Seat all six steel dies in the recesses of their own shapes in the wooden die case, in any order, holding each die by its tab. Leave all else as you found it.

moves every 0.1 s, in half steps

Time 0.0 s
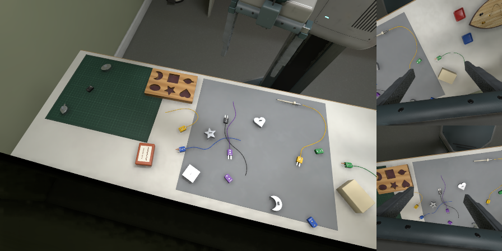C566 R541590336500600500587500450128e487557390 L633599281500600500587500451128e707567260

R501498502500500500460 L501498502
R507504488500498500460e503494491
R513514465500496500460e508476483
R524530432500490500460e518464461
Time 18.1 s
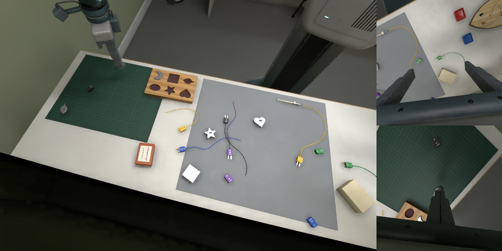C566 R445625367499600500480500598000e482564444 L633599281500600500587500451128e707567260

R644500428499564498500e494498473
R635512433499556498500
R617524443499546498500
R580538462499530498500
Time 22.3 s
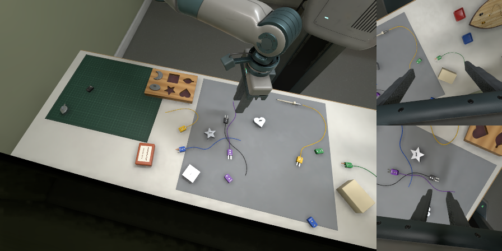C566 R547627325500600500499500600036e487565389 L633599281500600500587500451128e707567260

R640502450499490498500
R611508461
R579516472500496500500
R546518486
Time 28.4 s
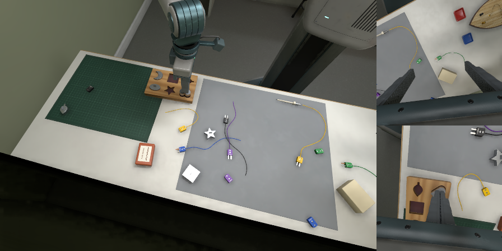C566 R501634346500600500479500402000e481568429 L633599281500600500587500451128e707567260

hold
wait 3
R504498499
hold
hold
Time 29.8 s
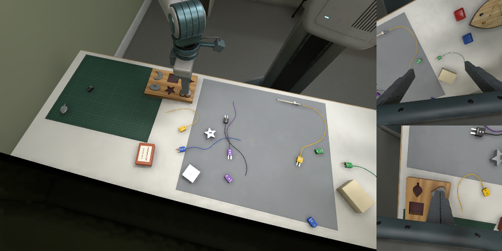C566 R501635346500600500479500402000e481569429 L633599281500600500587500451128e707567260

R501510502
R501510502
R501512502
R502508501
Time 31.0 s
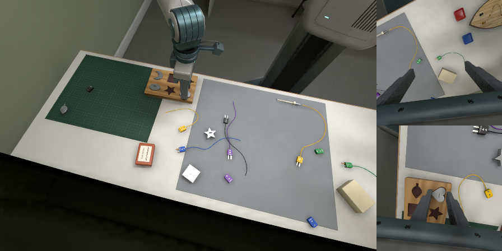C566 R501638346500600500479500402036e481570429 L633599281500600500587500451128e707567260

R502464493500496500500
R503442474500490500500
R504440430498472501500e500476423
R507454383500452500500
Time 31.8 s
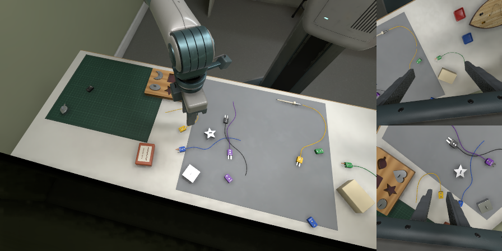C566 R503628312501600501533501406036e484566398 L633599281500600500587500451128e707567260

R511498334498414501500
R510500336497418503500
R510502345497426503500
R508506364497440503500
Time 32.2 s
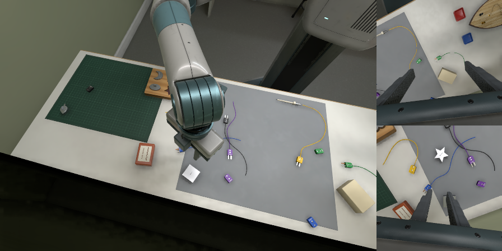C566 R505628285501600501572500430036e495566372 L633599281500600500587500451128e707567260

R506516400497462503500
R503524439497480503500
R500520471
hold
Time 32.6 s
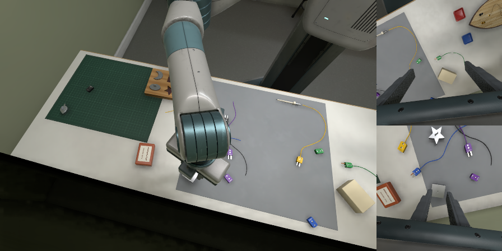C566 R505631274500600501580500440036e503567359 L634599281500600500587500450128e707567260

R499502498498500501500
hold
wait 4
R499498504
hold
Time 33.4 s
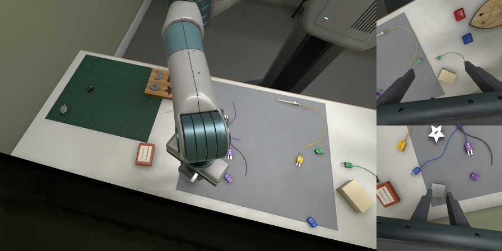C566 R505631274500600500580500440036e503567359 L633599281500600500587500451128e707567260

hold
hold
R499518502
R495536504500502500500
R495544504
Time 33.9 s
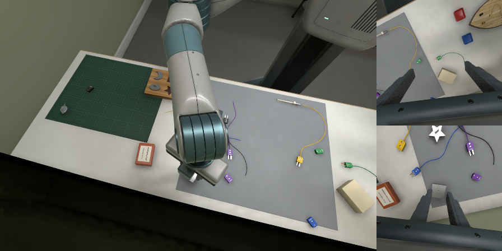C566 R505634274500600500580500440036e503568360 L634599281500600500587500451128e707567260

R497538503
R501524504
hold
hold
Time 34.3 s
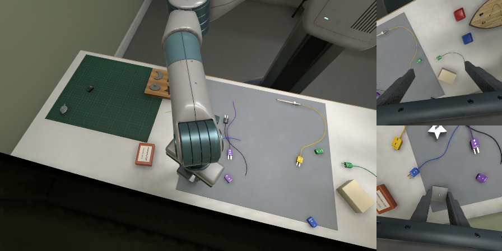C566 R504639274500600500580500439036e503571360 L633599281500600500587500451128e707567260

R501498502500500500464
hold
hold
hold
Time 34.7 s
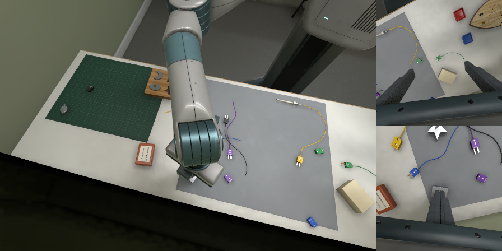C566 R504639274500600500580500439000e503571360 L633599281500600500587500451128e707567260

R501496502
R501484502
R501468502
R501450502
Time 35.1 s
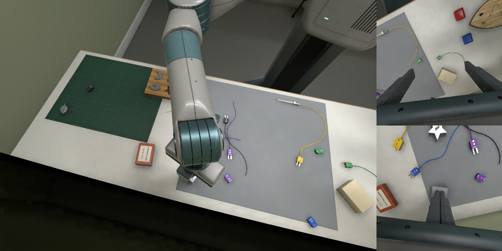C566 R504638274500600500580500439000e503570360 L633599281500600500587500451128e707567260

R501444502
R501456504
R502474501
hold
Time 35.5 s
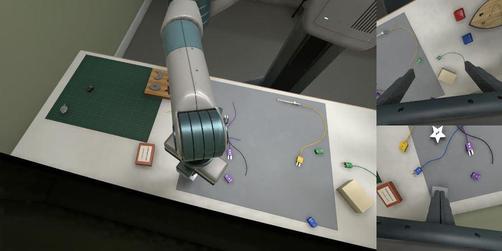C566 R504630274500600500580500439000e503566360 L633599281500600500587500450128e707567260

hold
hold
R498482521500506500500
R495468545500516500500
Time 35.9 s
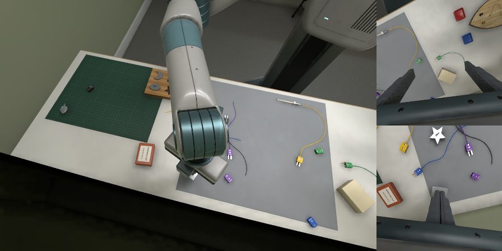C566 R504630275500600500579500439000e503566360 L633599281500600501587500451128e707567260

R487466583500530500500
R482476614500542500500
R478488638500550500500
R477494649499554498500e435502634
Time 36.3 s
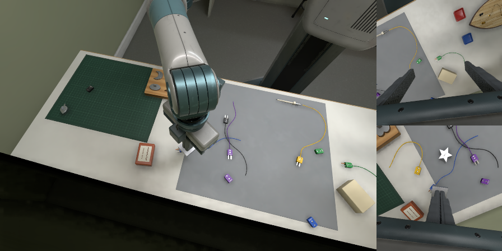C566 R501625294499600500561500421000e493565376 L633599281500600501587500450128e707567260

R477498655499556498500e443498638
R479498654501556498500e452498641
R479498656501556498500
R479498654501556498500
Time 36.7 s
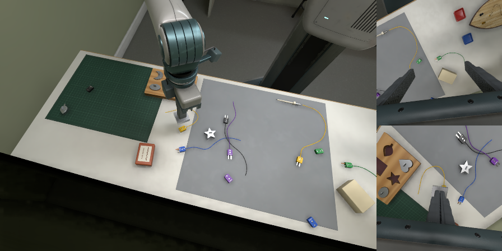C566 R497625316500600499537499407000e483565401 L633599281500600501587500451128e707567260

R477498655502556499500
R479498654502556499500
R479500654502556499500
R480502652501556498500
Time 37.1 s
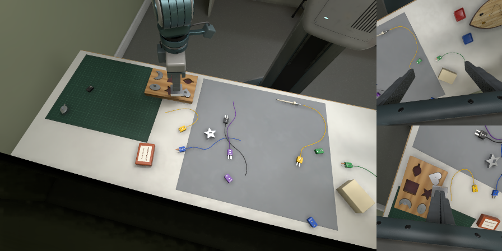C566 R493626345499600499501499400000e480565426 L633599281500600501587500451128e707567260

R480514637501548498500
R485526617501538498500
R492540578502524499500
R495542541
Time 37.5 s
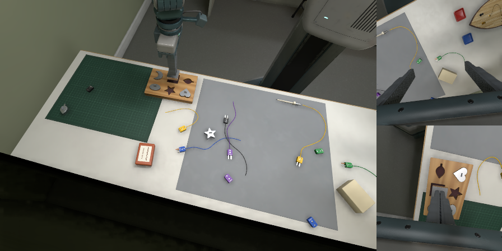C566 R490631363500600499480499402000e483566447 L633599282500600500587500451128e707567260

R500532515
hold
hold
hold
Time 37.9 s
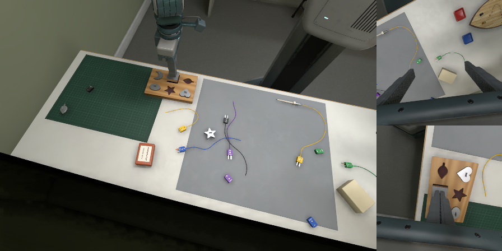C566 R490634364500600500479500402000e483567449 L633599281500600500587500451128e707567260

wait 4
R504496499
hold
R504496499
hold
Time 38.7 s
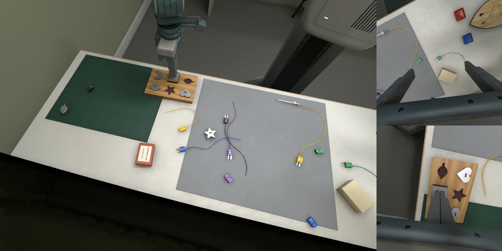C566 R490634364500600500479500402000e483567449 L633599281500600500587500451128e707567260

hold
R502498499
R504502499
R502504499
R502508501
R501508502
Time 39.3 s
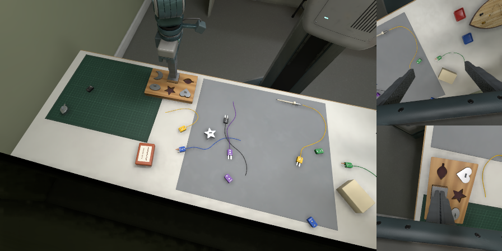C566 R490635363500600500479500402000e483567448 L633599281500600500587500451128e707567260

R501510502
R502510501
R502508501
hold
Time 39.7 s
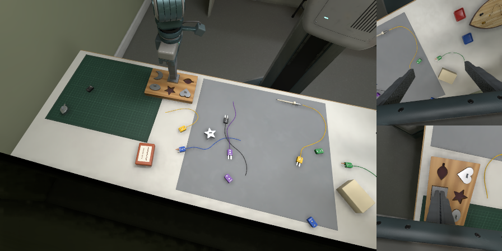C566 R490637364500600500479500402000e483568448 L633599282500600500587500451128e707567260

hold
R502500501500500500536
hold
hold
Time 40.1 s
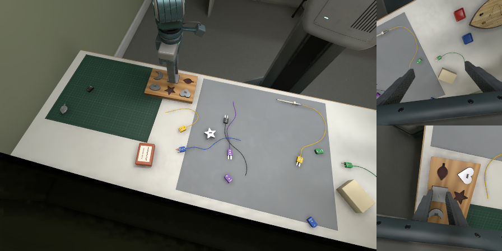C566 R490638364500600500479500402036e483568448 L633599281500600500587500451128e707567260

hold
hold
R503480497e498490492
R506454492500498500500
R521440465500494500500
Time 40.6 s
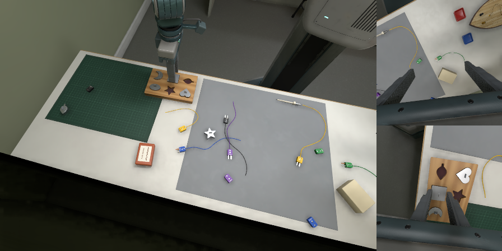C566 R490634363500600500480500402036e483567448 L633599282500600500587500451128e707567260

R542444429500490500500
R561462394500484500500
R571478373500478500500
R575490365500474500500e495498343
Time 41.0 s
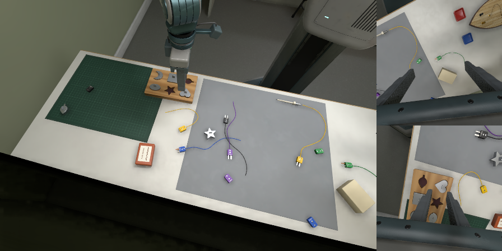C566 R500628345500600500490500401036e481566431 L633599281500600500587500451128e707567260

R579494364500474500500e506500338
R579496364500474500500e514500344
R579498366498474501500
R573502372498476501500
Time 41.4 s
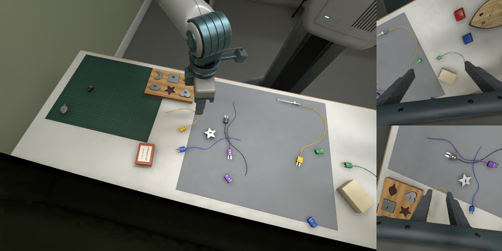C566 R513628322501600501505501400036e482566405 L633599281500600500587500450128e707567260

R565502383498480501500
R551510410498486501500
R535522442
R519522472
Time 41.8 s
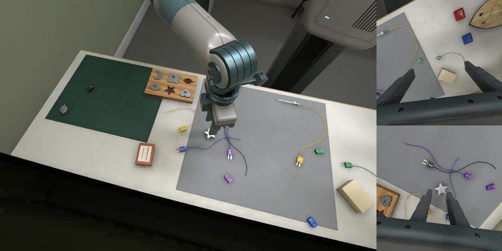C566 R521630308500600501513501401036e488567387 L633599281500600500587500450128e707567260

R509514489
R503504497
hold
hold
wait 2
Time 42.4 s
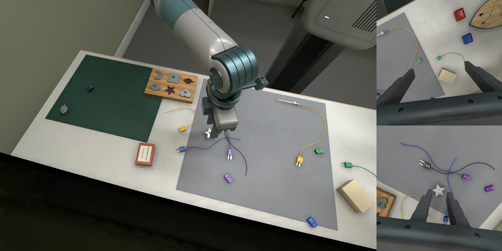C566 R521631307500600500513500401036e488568385 L633599281500600500587500451128e707567260

hold
R499498502
hold
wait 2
R501518504
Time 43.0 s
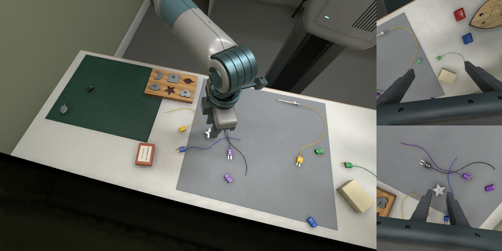C566 R521632307500600500513500401036e488568385 L633599281500600500587500451128e707567260

R503536503
R503544503
R502538501
R501522502
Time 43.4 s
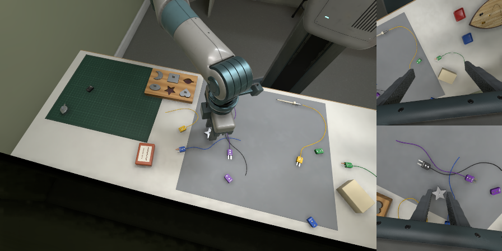C566 R521638307500600500513500401036e488572386 L633599281500600500587500451128e707567260

R501510502
hold
R501500502500500500464
hold
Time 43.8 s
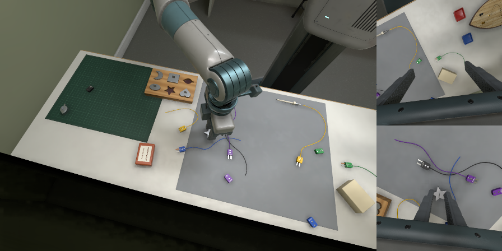C566 R521639307500600500513500401013e488573386 L633599281500600500587500451128e707567260

hold
hold
R502496501
R502484501
R502468501
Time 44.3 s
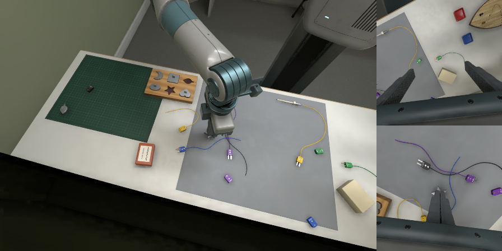C566 R521638307500600500513500401000e489572386 L633599281500600500587500451128e707567260

R501452502
R501444502
R501456502
hold
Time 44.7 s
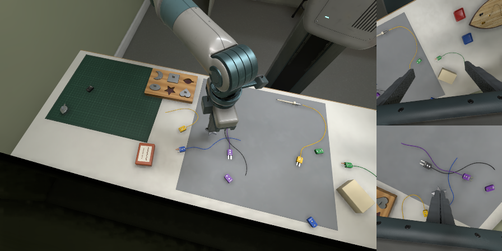C566 R521631307500600500513500401000e488569386 L633599281500600500587500451128e707567260

hold
hold
hold
R491482517500496500500
R475468536500492500500
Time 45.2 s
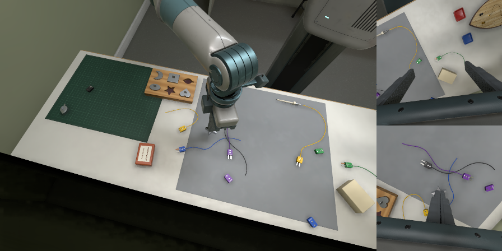C566 R521630308500600500513500401000e488568386 L633599281500600500587500451128e707567260

R447466568500486500500
R426476597500482500500e469484601
R411488616500478500500e468490626
R405494624500476500500e474496637
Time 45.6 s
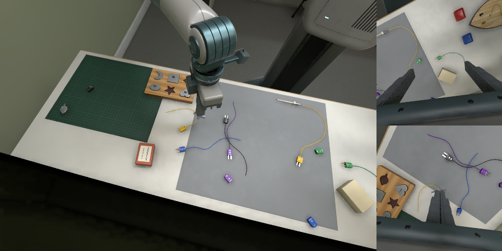C566 R510626321500600500523500403000e483565402 L633599281500600501587500450128e707567260

R404496626500476500500e481500641
R405500624501476502500e490500634
R415512615502478501500e496498620
R427526599502482501500
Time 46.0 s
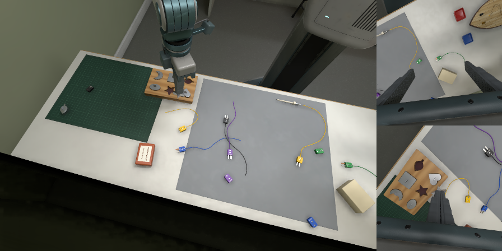C566 R494626342500600499536499407000e480565426 L633599282500600500587500451128e707567260

R451540567
R475546536
R491534513500498500500
hold
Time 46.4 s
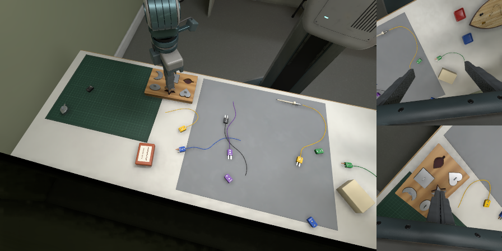C566 R487633350500600500541500409000e481567435 L633599282500600500587500451128e707567260

hold
R502498501
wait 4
R504496499
hold
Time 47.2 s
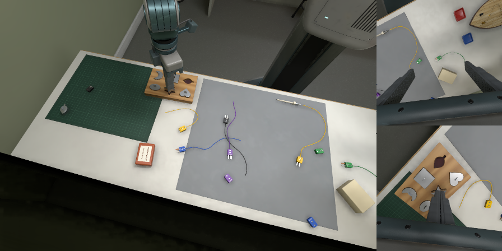C566 R487634350500600500541500409000e481567435 L633599281500600500587500450128e707567260

hold
hold
R502498501
R502500501
R502504501
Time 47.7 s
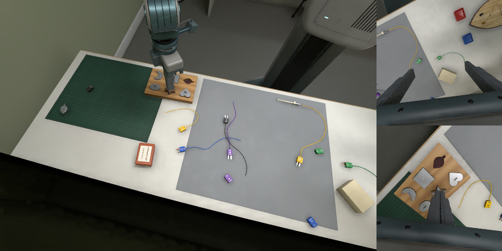C566 R487634350500600500541500409000e481567435 L633599281500600500587500451128e707567260

R501508502
R500510500
R500510500
R502510499
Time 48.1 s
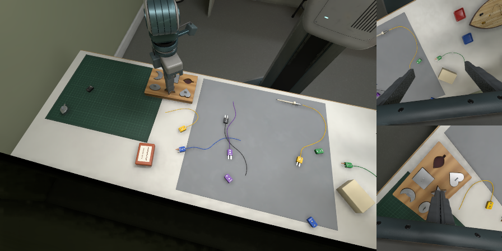C566 R487636350500600500541500409000e481568435 L633599281500600500587500451128e707567260

R502510501
hold
hold
hold
hold
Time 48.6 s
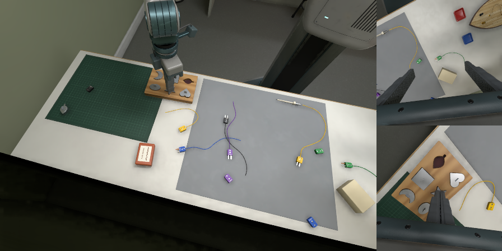C566 R487637350500600500541500409000e481568435 L633599281500600500587500451128e707567260

R502500501500500500536
hold
hold
hold
hold
